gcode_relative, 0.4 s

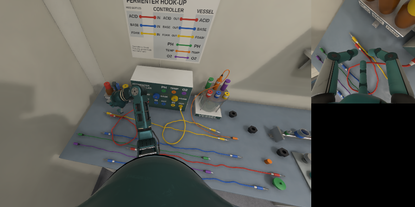R 542 234 107, 21 40 -89, 5 -91 -40, 30, tips 0 -24 153, 20 12 152, -20 12 152. Base. Camera 105 -1 695, 61 -1 -79, -1 -100 0

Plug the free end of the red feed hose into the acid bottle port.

G91 G1 X-2.1 Y25.5 Z-20.7 A-11.6 B4.6 C8.9 S29.9
